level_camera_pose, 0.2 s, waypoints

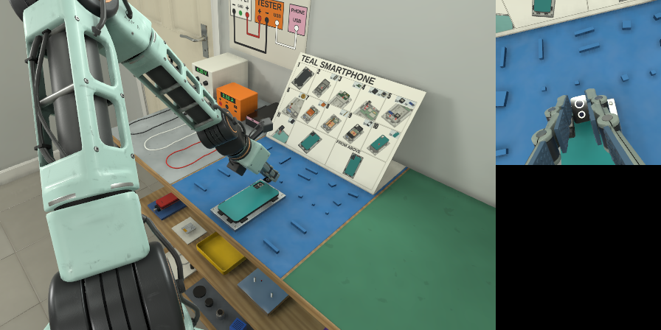R 58 575 732, 42 77 47, 74 0 -67, 21. Base. Camera 647, 0 60 80, 100 0 0
R514644433542577547574500433021 B500500500

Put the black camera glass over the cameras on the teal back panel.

R509648434546577545570500428015
